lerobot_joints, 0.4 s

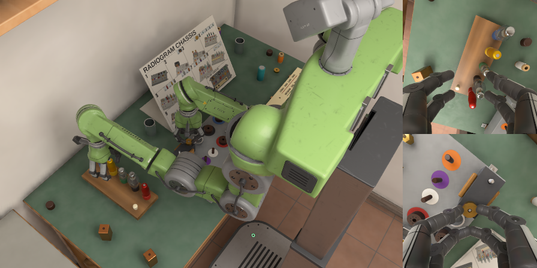R joints -27 0 29 86 113 156 103, 443 -11 123, 0 0 -100, 80 60 0, 17, tips 18 -16 145, 18 17 145, -18 5 141, -18 -4 141. L joints 10 2 66 40 127 139 -134, 551 281 185, 0 -1 -100, 33 -94 0, 50, tips 18 33 147, 18 -33 147, -18 -33 147, -18 33 147. Torso joints 826. Base. Camera -115 659 1341, 35 -47 -81, -79 -61 1
{"right_j1.pos": -27.3, "right_j2.pos": 0.3, "right_j3.pos": 29.4, "right_j4.pos": 86.2, "right_j5.pos": 112.9, "right_j6.pos": 156.0, "right_j7.pos": 103.2, "right_grip.pos": 13, "right_thumb_x.pos": 18.1, "right_thumb_y.pos": -16.0, "right_thumb_z.pos": 145.2, "right_index_x.pos": 18.4, "right_index_y.pos": 16.9, "right_index_z.pos": 145.5, "right_middle_x.pos": -18.4, "right_middle_y.pos": 5.0, "right_middle_z.pos": 141.0, "right_ring_x.pos": -18.4, "right_ring_y.pos": -4.3, "right_ring_z.pos": 140.8, "left_j1.pos": 10.2, "left_j2.pos": 2.0, "left_j3.pos": 66.2, "left_j4.pos": 40.3, "left_j5.pos": 126.9, "left_j6.pos": 139.2, "left_j7.pos": -134.1, "left_grip.pos": 40, "left_thumb_x.pos": 18.4, "left_thumb_y.pos": 33.1, "left_thumb_z.pos": 146.8, "left_index_x.pos": 18.4, "left_index_y.pos": -32.8, "left_index_z.pos": 146.7, "left_middle_x.pos": -18.4, "left_middle_y.pos": -32.8, "left_middle_z.pos": 146.7, "left_ring_x.pos": -18.4, "left_ring_y.pos": 32.8, "left_ring_z.pos": 146.7, "t1.pos": 825.8, "forward.pos": 0.0, "left.pos": 0.0, "turn_left.pos": 0.0}

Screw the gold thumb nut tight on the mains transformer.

{"right_j1.pos": -27.4, "right_j2.pos": 0.3, "right_j3.pos": 27.5, "right_j4.pos": 88.8, "right_j5.pos": 111.8, "right_j6.pos": 157.2, "right_j7.pos": 113.4, "right_grip.pos": 2, "right_thumb_x.pos": 18.5, "right_thumb_y.pos": 16.7, "right_thumb_z.pos": 125.8, "right_index_x.pos": 18.4, "right_index_y.pos": -29.7, "right_index_z.pos": 113.6, "right_middle_x.pos": -18.4, "right_middle_y.pos": -27.1, "right_middle_z.pos": 117.7, "right_ring_x.pos": -18.4, "right_ring_y.pos": 27.2, "right_ring_z.pos": 117.8, "left_j1.pos": 10.2, "left_j2.pos": 2.0, "left_j3.pos": 66.0, "left_j4.pos": 40.6, "left_j5.pos": 127.0, "left_j6.pos": 139.1, "left_j7.pos": -134.1, "left_grip.pos": 40, "left_thumb_x.pos": 18.4, "left_thumb_y.pos": 33.6, "left_thumb_z.pos": 146.5, "left_index_x.pos": 18.4, "left_index_y.pos": -33.0, "left_index_z.pos": 147.0, "left_middle_x.pos": -18.4, "left_middle_y.pos": -33.0, "left_middle_z.pos": 147.0, "left_ring_x.pos": -18.4, "left_ring_y.pos": 33.0, "left_ring_z.pos": 147.0, "t1.pos": 826.4, "forward.pos": 0.1, "left.pos": 0.0, "turn_left.pos": 0.0}
